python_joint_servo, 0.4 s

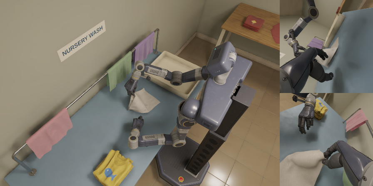R joints -16 58 -19 51 43 -88 -52, 549 95 986, 0 -9 -100, 6 99 -9, 0, tips 15 37 125, 24 49 125, 8 53 126, -10 43 56, -22 42 51. L joints 35 4 8 87 67 -105 -124, 401 237 876, 51 -35 -78, -4 90 -43, 57, tips 15 -13 124, 24 -85 126, 7 -84 125, -10 -40 66, -22 -39 59. Torso joints 649. Base. Camera -22 854 2218, 34 -51 -79, -81 -58 3
right.servo_j([-0.271, 1.014, -0.331, 0.898, 0.746, -1.536, -0.911])
right.gripper.move(0.000)
right.move_thumb(0.015, 0.037, 0.125)
right.move_index(0.024, 0.049, 0.125)
right.move_middle(0.008, 0.053, 0.126)
right.move_ring(-0.010, 0.043, 0.056)
right.move_little(-0.022, 0.042, 0.051)
left.servo_j([0.611, 0.076, 0.147, 1.522, 1.177, -1.835, -2.157])
left.gripper.move(0.057)
left.move_thumb(0.015, -0.013, 0.124)
left.move_index(0.024, -0.085, 0.126)
left.move_middle(0.007, -0.084, 0.125)
left.move_ring(-0.010, -0.040, 0.066)
left.move_little(-0.022, -0.039, 0.059)
torso.move(0.649)
base.move(0.000, 0.000, 0.000)

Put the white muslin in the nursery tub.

right.move_thumb(0.017, 0.058, 0.117)
right.move_index(0.021, 0.040, 0.121)
right.move_middle(0.006, 0.042, 0.121)
right.move_ring(-0.011, 0.043, 0.056)
left.servo_j([0.577, 0.148, 0.129, 1.542, 1.099, -1.783, -1.819])
left.move_thumb(0.015, -0.011, 0.124)
left.move_index(0.024, -0.083, 0.126)
left.move_middle(0.007, -0.083, 0.125)
left.move_ring(-0.010, -0.040, 0.067)
left.move_little(-0.022, -0.039, 0.060)
